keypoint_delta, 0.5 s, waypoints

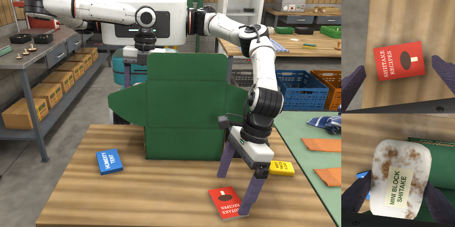R -90 381 832, -7 100 -7, 100 6 -7, 88. L 167 517 543, -20 98 -5, -22 1 97, 128. Base. Camera 1387, 0 47 88, 100 -1 0

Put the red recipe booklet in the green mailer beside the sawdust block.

R585511481521508496510494506 L500500500500500501500500501 B500500500
